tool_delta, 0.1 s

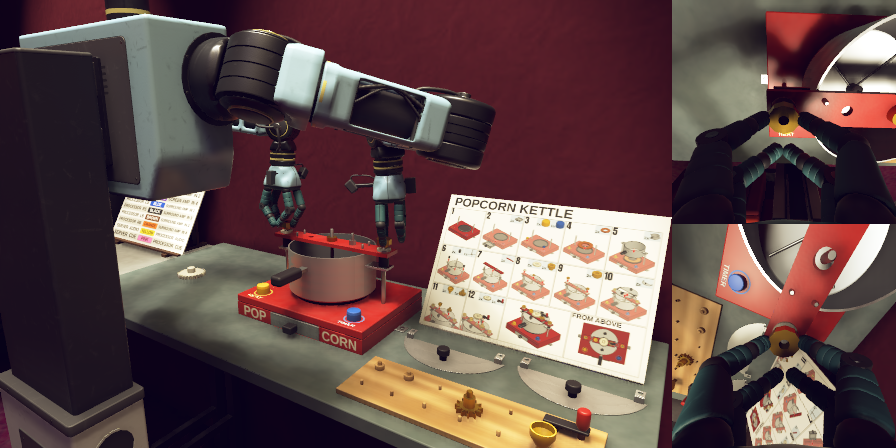R 115 281 984, 7 100 -3, 18 1 98, 24, tips 19 -20 131, 19 21 131, -19 9 127, -19 -8 127. L -133 281 1129, -5 100 -7, 83 0 -56, 25, tips 18 20 131, 19 -21 131, -19 -9 128, -19 7 127. Base. Camera 1301, 0 25 97, 100 1 0

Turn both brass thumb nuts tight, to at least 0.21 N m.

R504489500506501577485t500510497i500488496m500500501r500499500 L503488499506500578485t500492498i500513496m500501500r500500500 B500500500
